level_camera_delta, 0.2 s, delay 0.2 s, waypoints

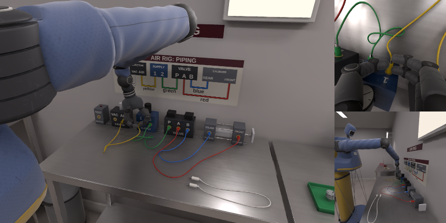R -143 590 1062, 23 97 0, -97 23 12, 4, tips 0 -13 159, 15 12 160, -15 13 160. Base. Camera 636, 1 43 90, 100 -1 0

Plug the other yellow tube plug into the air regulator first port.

R500501500500500500521t500489500i500510500m500509500 B500500500
